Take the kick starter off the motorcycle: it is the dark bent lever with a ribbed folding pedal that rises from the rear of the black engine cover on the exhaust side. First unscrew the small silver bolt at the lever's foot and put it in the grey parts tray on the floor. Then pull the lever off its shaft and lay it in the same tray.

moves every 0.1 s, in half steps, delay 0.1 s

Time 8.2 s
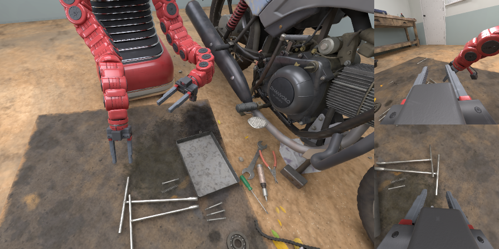C549 R444667341502585447400500497050e426603424 L485617369436509423423500564045e509616467

R500548500e498550499 L499548502e499550497
R500542500e498548499 L499544502e499548497
R499536502e500546500 L500538500e501544498
R500528500e502540501 L500528500e501540498
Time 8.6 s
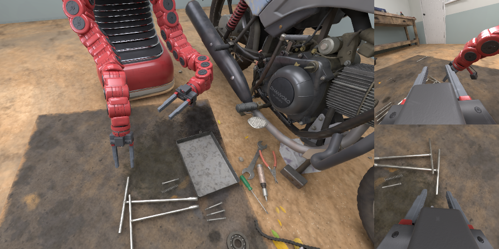C549 R444677341502585447400500497050e426615424 L484627369436509423423500564045e509627467

R500520500e501528498 L500520500e501528498
R501510498e499516497 L500512500e501516498
R500504500
hold
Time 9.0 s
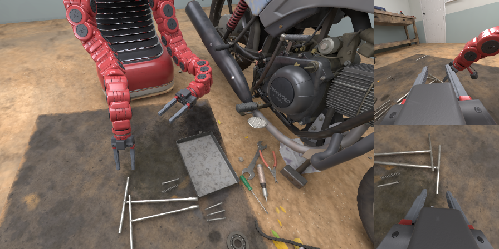C549 R444681341502585447400500497050e427618424 L485631369436509423423500564045e509631467

hold
R499510493496500500478
R498522481491498500500
R495542466483498498500
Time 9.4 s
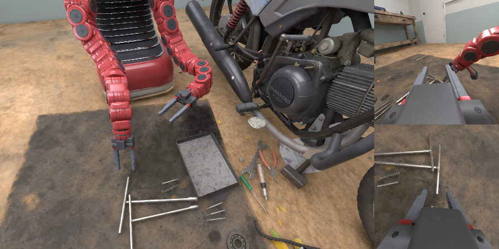C549 R444682341502584446400500497050e427619424 L485631369436509423423500564045e509631467

R495556457479498498500
R497566462480498499500
R502560470485496499500
R503544481
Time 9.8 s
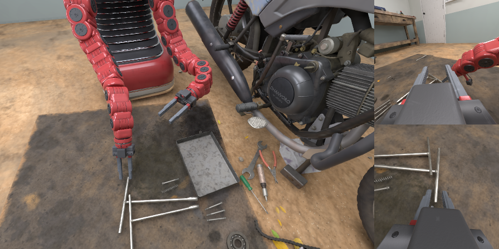C549 R443691334502578438400499496028e423623420 L485631369436509423423500564045e509631467

R502532492
R502514496499500497500
hold
hold
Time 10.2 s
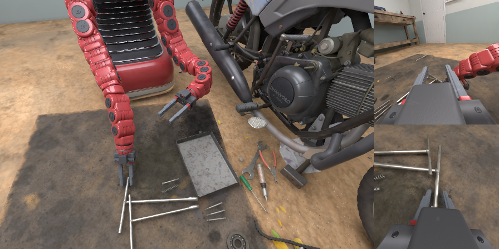C549 R444698331503576435400500495028e423623416 L484631369436509423423500564045e509631467

hold
hold
R500500500
R500504500
R500506500
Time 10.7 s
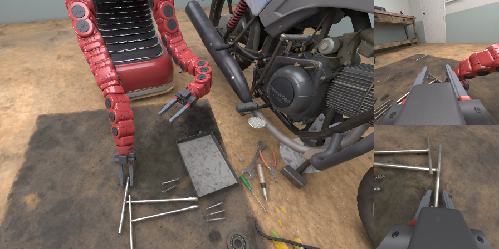C549 R444699331504576435400500495028e423623415 L485631369436509423423500564045e509631467

R499506502
R499508502
R499498502
hold
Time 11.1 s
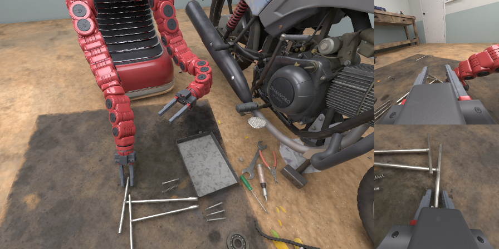C549 R444699331503575434400500495028e423622415 L485631369436509423423500564045e509631467

hold
hold
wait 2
R500498500498500499472
hold
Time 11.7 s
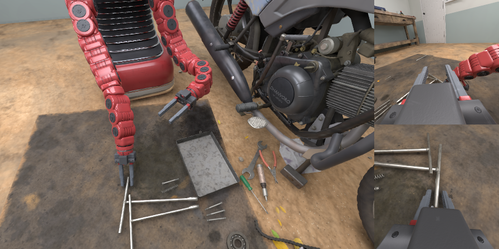C549 R444699331503576435400500495028e423623415 L485631369436509423423500564045e509631467

hold
hold
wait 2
R497496501
R494496499
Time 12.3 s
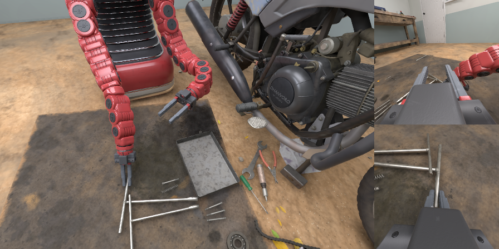C549 R444699331503575434400500495012e423623415 L485631369436509423423500564045e509631467

R486496497
R471498494
R457498492
R447498489
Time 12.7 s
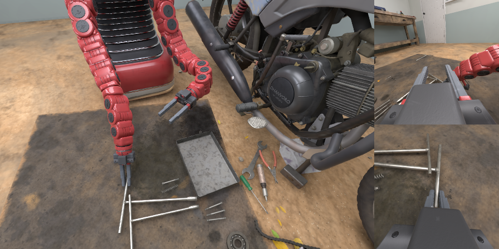C549 R442699330505575434400501494012e420624415 L485631369436509423423500564045e509631467

R446498488
R443498489
R443496489
R443498489
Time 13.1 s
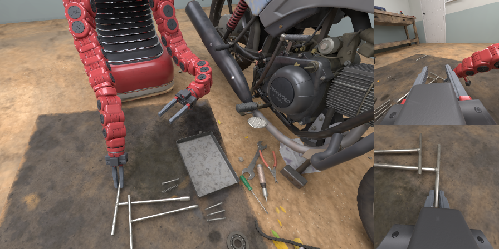C549 R435699329505575434400501493012e415624415 L485631369436509423423500564045e509631467

R449498490
R459498492
R467498494
hold
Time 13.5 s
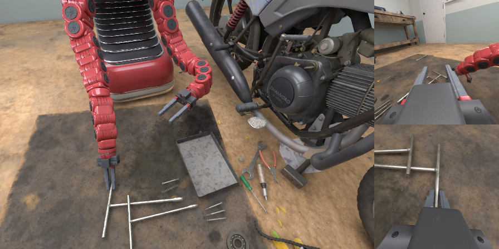C549 R427699327506575434400501493013e409625414 L484631369436509423423500564045e509631467

hold
hold
hold
R493498505
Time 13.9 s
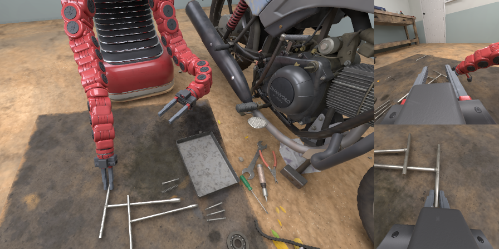C549 R425699326505575434400501493012e408625414 L484631369436509423423500564045e509631467

R495498511501506503500
R497498519501510503500
R502498528502512501500
R504498536500512500500
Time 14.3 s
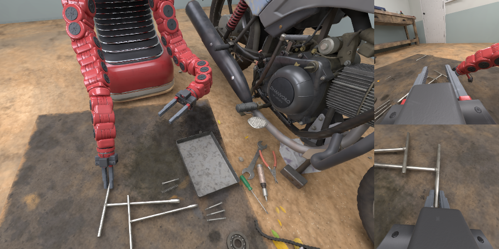C549 R425699328502575434400500497012e410626416 L485631369436509423423500564045e509631467

R509498540500514500500
R512498542500514500500
R516498544500514500500
R515498541500512500500
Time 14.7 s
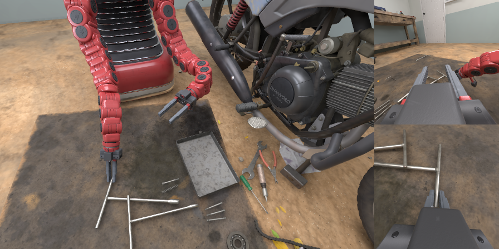C549 R426699336496575434400500506012e415631425 L485631369436509423423500564045e509631467

R516498544500512500500
R517498542500512500500
R518498539500510500500
R518498536500510500500
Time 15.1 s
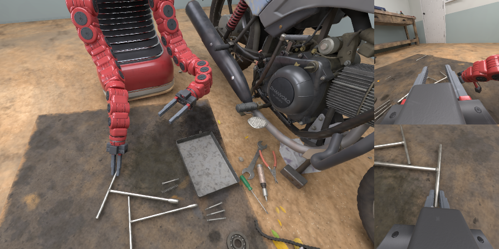C549 R429699343490575435401500515012e420634433 L485631369436509423423500564045e509631467

R515498532501508498500
R512498524500506500500
R510498516
R507498508500500500500
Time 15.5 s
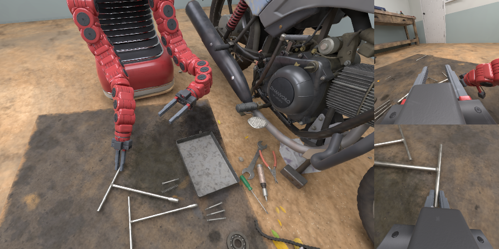C549 R431699349486575436402500521012e424635438 L485631369436509423423500564045e509631467

hold
hold
R502498501
Re504492500
hold
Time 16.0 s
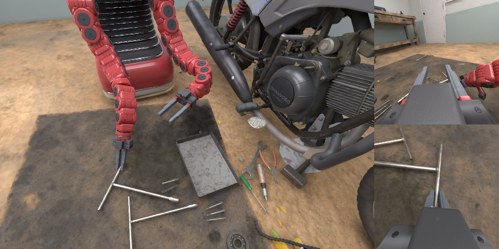C549 R431699350486575436402500522012e424635439 L485631369436509423423500564045e509631467

Re508484497
hold
Re503482495
R500498500
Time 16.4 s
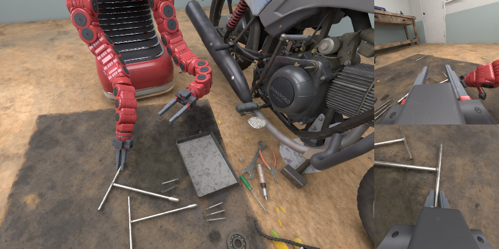C549 R431699350486575436402500521012e426633439 L485631369436509423423500564045e509631467

Re498480490
hold
Re495480488
R500498500500500500500
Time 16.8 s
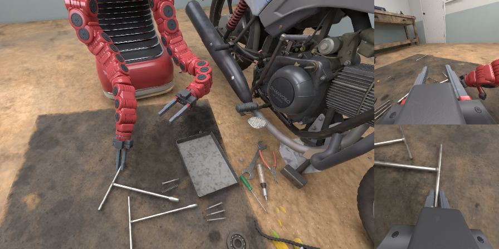C549 R431699350486575436402500521012e426630438 L485631369436509423423500564045e509631467

Re487482486
hold
Re481482484
hold
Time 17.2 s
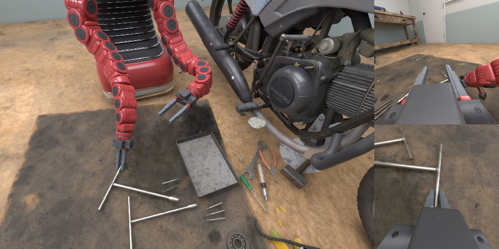C549 R431699350486575436402500521012e425628436 L484631369436509423423500564045e509631467

Re478484482
Re477486479
Re471484474
R498498499e470486476
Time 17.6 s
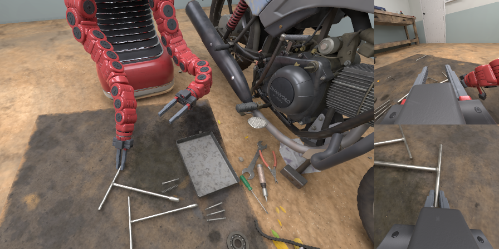C549 R432699350486575436402500521012e422625434 L485631369436509423423500564045e509631467

R490500502e469490482
R479498505e463492488
R462496508e443488484
R447494511
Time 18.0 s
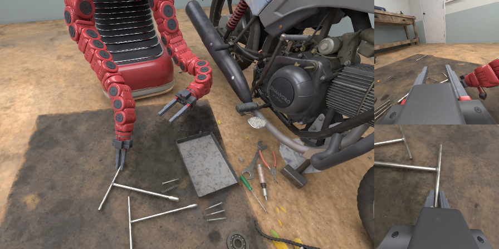C549 R431699350487575435402500521012e416623431 L485631369436509423423500564045e509631467

R435492512
R429496515502504501500e426486491
R429498515e435502509
R435496514e438512520
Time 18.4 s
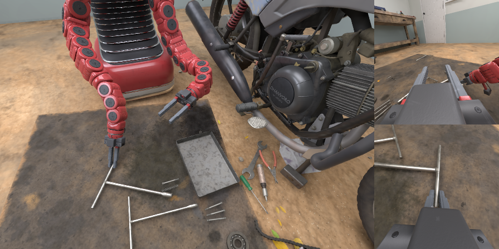C549 R421698352487576436402500520012e402619427 L485631369436509423423500564045e509631467

R437490508e440512521
R434490507498498499500e429512520
R428490508498492499500e420510520
R431494507497484501500e416506524
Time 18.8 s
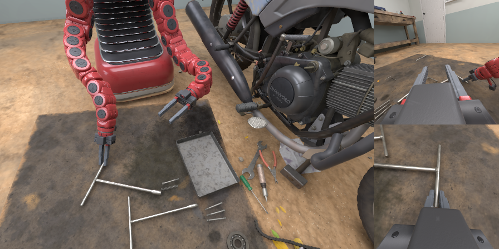C549 R410698354488576436402500520012e390620430 L485631369436509423423500564045e509631467

R447494507499478502500e426504525
R461496502499474502500e439506523
R470498501500472500500e448504518
R476498499500470500500e454504515
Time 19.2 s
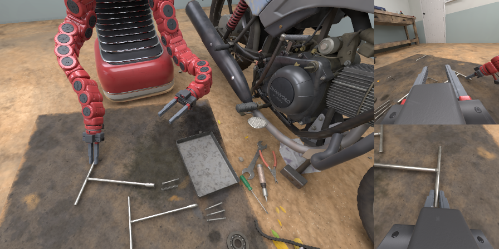C549 R399697355498575434400501504012e373621435 L484631369436509423423500564045e509631467

R480498499502470501500e461500511
R486498497499468502500e466498505
R487498495499468502500e471498503
R492496494499468502500e478498500
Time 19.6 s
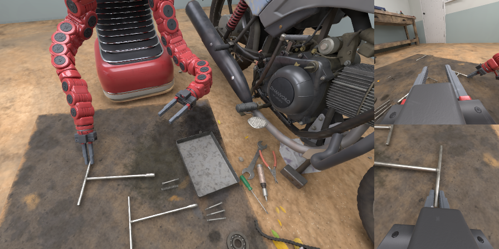C549 R396698355510576435401501485012e366621437 L485631369436509423423500564045e509631467

R493494492500470500500e482498495
R493496492499470502500e486498493
R493496492499468502500e489498490
R493494492499468502500e493500487
